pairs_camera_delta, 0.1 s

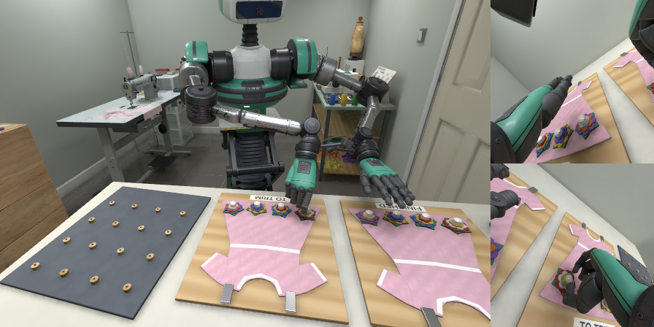R 168 124 688, 3 90 44, -34 42 -84, 11, tips 17 28 107, 17 66 108, 7 43 74, -10 41 66, -21 39 59. L 344 116 657, 0 100 -4, 2 4 100, 30, tips 55 -104 74, 27 -143 97, 4 -154 102, -18 -145 97, -39 -121 88. Base. Camera 1264, -3 -89 -45

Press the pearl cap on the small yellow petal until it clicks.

R: position x=+1 y=+11 z=+5 rotation rx=-0.1 ry=+0.0 rz=-0.1 grip=-1 thumb thumb_x=+0 thumb_y=+0 thumb_z=+0 index index_x=+0 index_y=+0 index_z=+0 middle middle_x=+0 middle_y=+0 middle_z=+0 ring ring_x=+0 ring_y=+0 ring_z=+0 little little_x=+0 little_y=+0 little_z=+0 | L: position x=+0 y=+0 z=+0 rotation rx=-0.1 ry=+0.0 rz=+0.0 grip=-1 thumb thumb_x=+0 thumb_y=+0 thumb_z=+1 ring ring_x=+0 ring_y=+0 ring_z=+0 little little_x=-1 little_y=-2 little_z=-3 | base forward=+0 left=+0 turn_left=+0.0
